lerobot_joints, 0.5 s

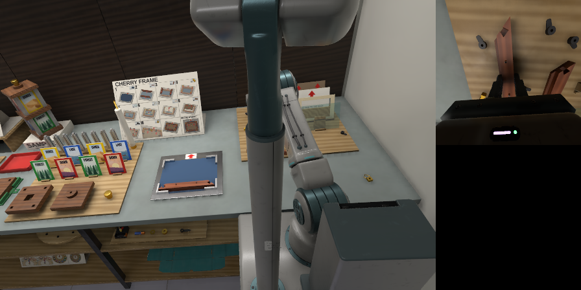R joints -11 58 -5 54 5 68 0, 733 101 38, 0 0 -100, 12 -99 0, 24. Torso joints 445. Base. Camera -361 178 768, 77 10 -63, 3 -99 -13
{"j1.pos": -10.7, "j2.pos": 58.5, "j3.pos": -4.9, "j4.pos": 54.4, "j5.pos": 4.6, "j6.pos": 67.5, "j7.pos": -0.3, "grip.pos": 22, "t1.pos": 444.8, "forward.pos": 0.0, "left.pos": 0.0, "turn_left.pos": 0.0}

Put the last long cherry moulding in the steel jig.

{"j1.pos": -16.6, "j2.pos": 47.3, "j3.pos": -0.4, "j4.pos": 70.2, "j5.pos": 0.5, "j6.pos": 62.5, "j7.pos": -11.5, "grip.pos": 13, "t1.pos": 444.9, "forward.pos": 0.0, "left.pos": 0.0, "turn_left.pos": 0.0}
